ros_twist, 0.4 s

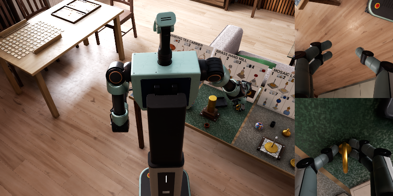R 381 -570 17, 0 0 -100, 94 34 0, 19, tips 0 -19 146, 12 17 147, -12 18 147. L 339 269 189, 13 11 -99, -97 -21 -15, 44, tips 0 31 146, 12 -30 147, -12 -30 147. Base. Camera -924 50 1546, 69 3 -73, -1 -100 -5

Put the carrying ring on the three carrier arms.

right_twist: {linear: {x: 0.000, y: 0.000, z: 0.020}, angular: {x: 0.00, y: 0.00, z: 0.00}}
right_gripper: {position: 0.000}
right_thumb: {thumb_x: 0.000, thumb_y: 0.060, thumb_z: -0.034}
right_index: {index_x: 0.000, index_y: -0.045, index_z: -0.021}
right_middle: {middle_x: 0.000, middle_y: -0.047, middle_z: -0.022}
left_twist: {linear: {x: 0.000, y: 0.000, z: 0.000}, angular: {x: 0.00, y: 0.00, z: 0.00}}
left_gripper: {position: 0.044}
left_thumb: {thumb_x: 0.000, thumb_y: 0.000, thumb_z: 0.000}
left_index: {index_x: 0.000, index_y: 0.000, index_z: 0.000}
left_middle: {middle_x: 0.000, middle_y: 0.000, middle_z: 0.000}
cmd_vel: {linear: {x: 0.000, y: 0.000}, angular: {z: 0.000}}
